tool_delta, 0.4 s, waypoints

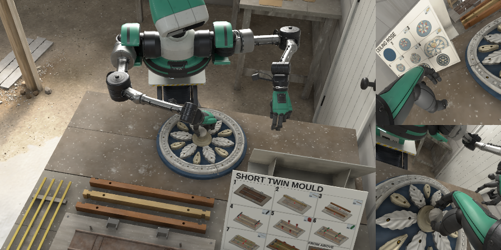R 74 1230 1108, 0 100 0, 66 0 75, 29, tips 15 24 124, 24 68 125, 6 68 125, -11 42 56, -22 42 51. L 366 1197 1130, -1 100 1, -5 -1 100, 49, tips 15 -14 125, 24 -79 125, 6 -79 125, -10 -40 66, -21 -40 59. Base. Camera 1309, 1 73 68, 100 -1 0

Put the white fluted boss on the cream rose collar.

R499501508500500500485t502521494i498489497m500489496r500500500l501499501 L500500500500500500501t500500500i500500500m500500500r500500500l500500500
